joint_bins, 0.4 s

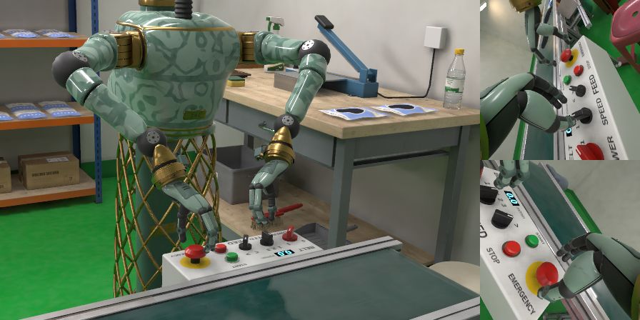R joints 88 43 57 88 46 24 -118, 494 -177 786, 6 3 -100, 95 32 6, 58, tips 13 4 105, 18 74 105, 3 74 105. L joints 96 11 45 82 37 10 -123, 475 -11 799, 27 1 -96, -41 91 -10, 24, tips 12 -21 105, 18 -57 105, 4 -58 105. Torso joints 656. Camera 1409 -649 1236, -82 50 -27, 51 86 4

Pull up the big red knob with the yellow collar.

120 124 128 118 123 119 127 183 128 128 128 128 128 128 128 128 128 120 127 126 117 119 113 120 75 128 128 128 128 128 128 128 128 128 128
